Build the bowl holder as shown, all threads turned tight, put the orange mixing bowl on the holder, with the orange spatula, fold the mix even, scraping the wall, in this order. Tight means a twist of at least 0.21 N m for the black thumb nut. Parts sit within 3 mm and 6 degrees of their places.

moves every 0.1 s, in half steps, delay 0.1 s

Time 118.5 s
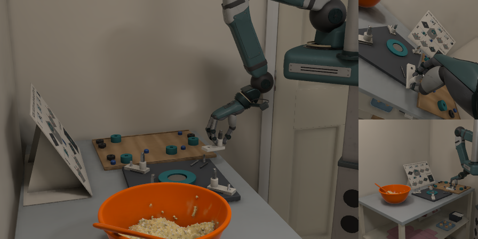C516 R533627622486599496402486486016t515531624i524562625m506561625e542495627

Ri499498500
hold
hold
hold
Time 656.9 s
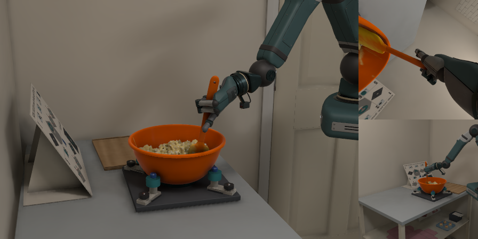C516 R503581553403519513490518402000t565596579i523546556m506545553e607494604

R402518464507504481500
R394514493503510482500
R392510516500514481500
R393508529497518480500
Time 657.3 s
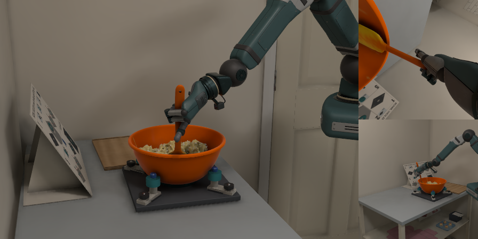C516 R482586548406530518490526404000t565596579i523546556m506545553e595503598

R397506546494520480500
R403506560494522483500
R416504574490522485500
R427500583490524487500
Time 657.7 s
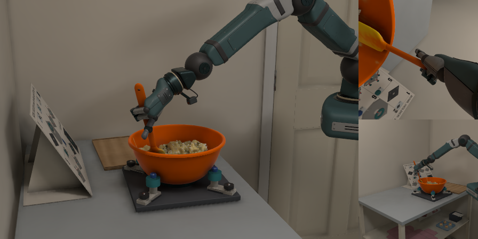C516 R462588559415543530479525405000t565596579i523546556m506545553e584512599

R439496595486526490500
R450494602486526492500
R468492607485526495500
R482492610485526498500
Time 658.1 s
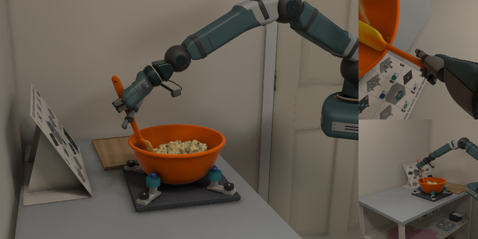C516 R450588579425552540464518409000t564596579i523546556m506545554e577518605

R497492615484526501500
R509494617485526502500m500502499
R524498614484526505500i500502499
R536502610485524507500i500501499m500501499
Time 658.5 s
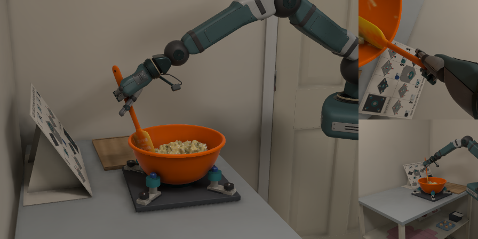C516 R451587602433558547447508416000t564596579i523546556m506545554e578515614

R549504604486522508500
R562504598487522510500
R578504588490518514500
R588506577493516516500i501503498m500503499
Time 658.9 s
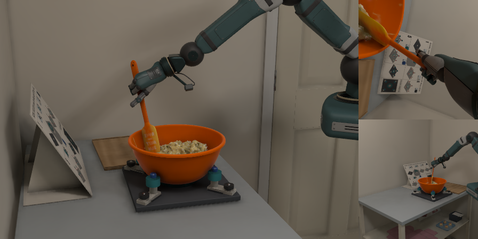C516 R462588622437559551434494425000t564597578i523546557m506544553e584507621

R598508562494512518500
R603508549498510520500
R610504525506504520500
R614500504511498521500
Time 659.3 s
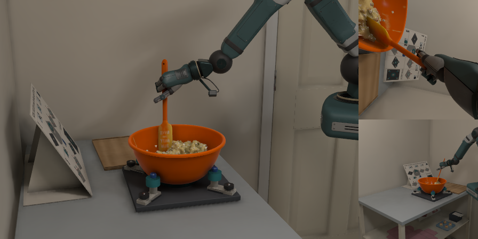C516 R483589633434552554430481431000t563597578i523546557m506544553e594498626

R609498479516492518500
R601498458520486516500
R586496434521482515500
R571496413520476513500
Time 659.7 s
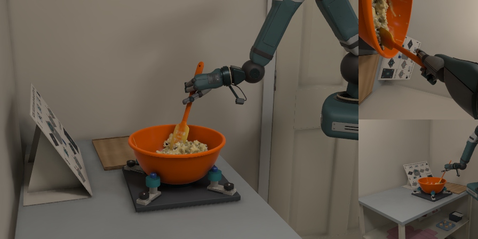C516 R506586626422534552439478424000t564597578i524547557m506543552e604492623

R549496397521474508500
R531496395519474504500
R515498427513482501500m499504500
hold
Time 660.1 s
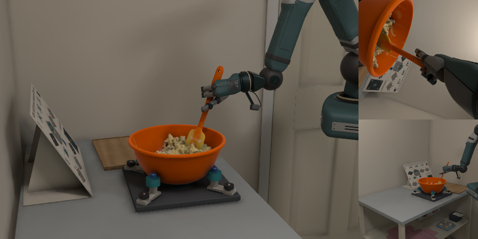C516 R513585609413524543453484413000t565596579i523547557m506544552e605491619

hold
hold
hold
hold
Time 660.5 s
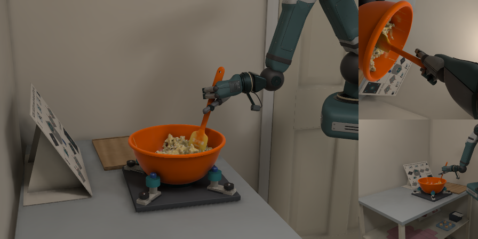C516 R514585607412524542454486412000t565596579i523547557m505544552e606492617

R500500496499498498500
R500500496
hold
hold
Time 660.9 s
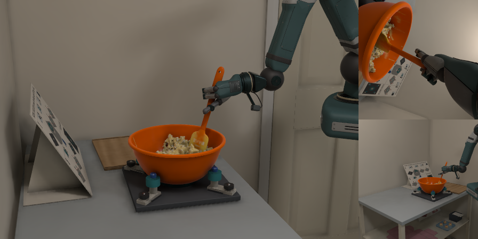C516 R513585606412524542454486412000t565596579i523547557m505544552e606491617

hold
hold
hold
hold
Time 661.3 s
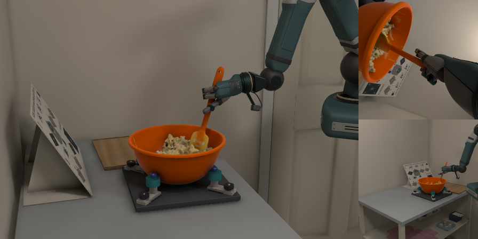C516 R513585606412524542454486412000t565596579i523547557m505544552e606491617

hold
hold
hold
hold
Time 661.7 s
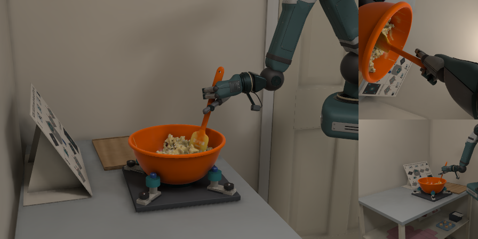C516 R513585606412524542454486412000t565596579i523547557m505544552e606491617

hold
hold
hold
R506498454508488502500
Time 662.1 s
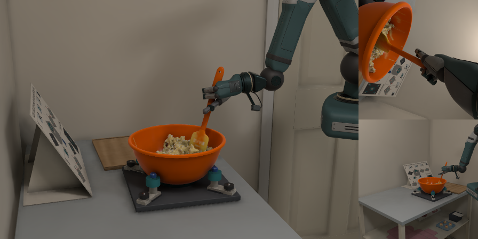C516 R513585606412524542454486412000t565596579i523547557m505544552e606491617

R509498409517478504500
R503498387518474503500
R493500387517474501500t498501500
R483500386519474500500t496502500
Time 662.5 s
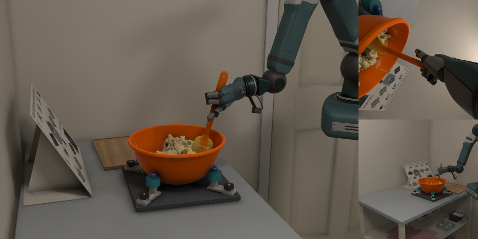C516 R514585589407518531468495406000t565596579i523546556m505545553e606492613

R476502386520476497500
R465502387520478494500
R457504393521482492500t500499500
R443506401520484487500t502499500
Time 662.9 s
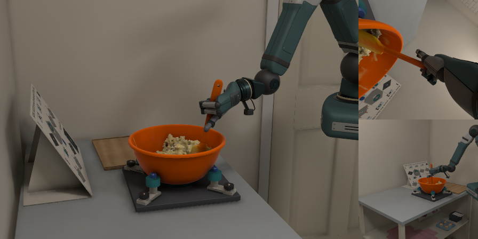C516 R507585566403516519483511402000t562597579i523546556m505545553e604494606

R430508411518488484500
R415508435510496482500
R402508464504504481500
R394506493499510479500
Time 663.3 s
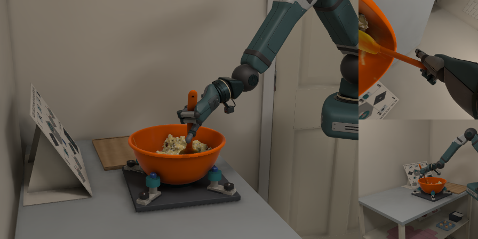C516 R490587551405525517490525404000t565596579i523546555m505545554e598500600

R395506516494516480500
R398506538493520481500
R406506557491522482500
R422506575489524486500
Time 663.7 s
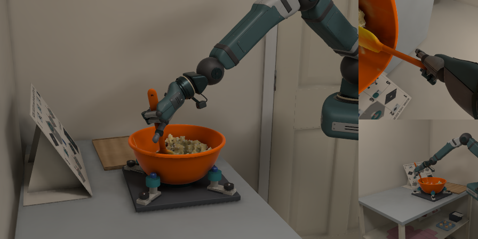C516 R468590556412539527482525405000t564596579i523546556m505545554e587509599

R437504589486526490500
R454504600483526492500
R465502607482526494500i500502499
R482504610483526496500
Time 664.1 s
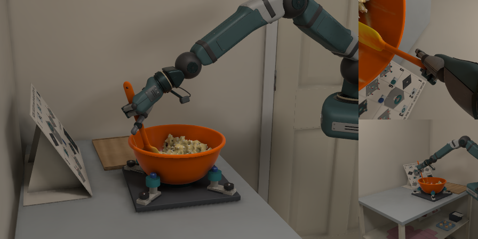C516 R457591575422549538466518407000t564596579i523546556m505545553e580515604

R497502613484526501500
R523502608484524508500
R545500602485520514500i500501499m500501499
R571502588489516516500
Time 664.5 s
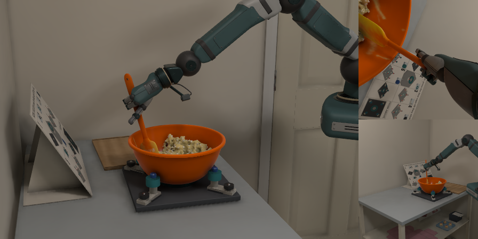C516 R458592598428553545450505414000t564597578i523546557m505545553e580512612

R589504574491512520500
R601504560497508521500
R605502547501504521500i500503498m500504499
R609498526507500519500
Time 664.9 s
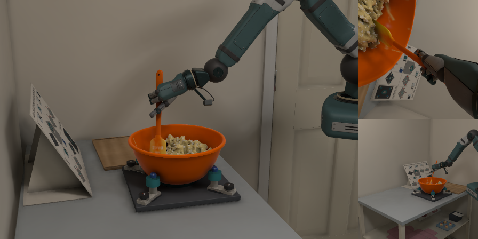C516 R477592611424545547443491418000t563598578i523546557m506543553e589502618

R608496503512494516500
R595496467515486512500
R572498431517480508500
R536502407518476503500
